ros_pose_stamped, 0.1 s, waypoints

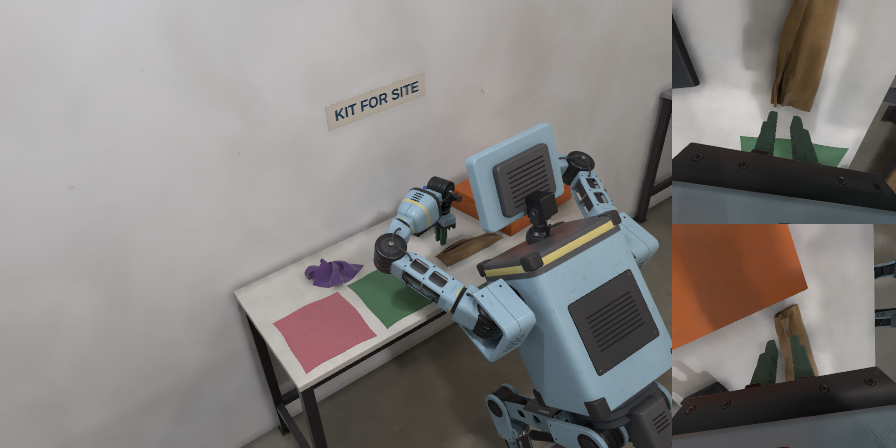R 489 -124 88, -1 -1 -100, -100 8 1, 19. L 504 93 87, 1 1 -100, -99 10 -1, 19. Base. Camera -668 1016 1213, 75 -34 -56, -49 -86 -13
right_pose: {position: {x: 0.4889, y: -0.1244, z: 0.0883}, orientation: {x: 0.678, y: -0.735, z: 0.000, w: 0.005}}
right_gripper: {position: 0.0192}
left_pose: {position: {x: 0.5045, y: 0.0926, z: 0.0873}, orientation: {x: -0.671, y: 0.742, z: 0.001, w: 0.006}}
left_gripper: {position: 0.0193}
base: {forward: 0.0000, left: 0.0000, turn_left: 0.000}

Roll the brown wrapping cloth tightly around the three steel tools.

right_pose: {position: {x: 0.4892, y: -0.1233, z: 0.0931}, orientation: {x: 0.677, y: -0.736, z: -0.002, w: 0.003}}
left_pose: {position: {x: 0.5045, y: 0.0920, z: 0.0927}, orientation: {x: -0.672, y: 0.741, z: 0.001, w: 0.007}}
base: {forward: -0.0001, left: -0.0003, turn_left: 0.000}
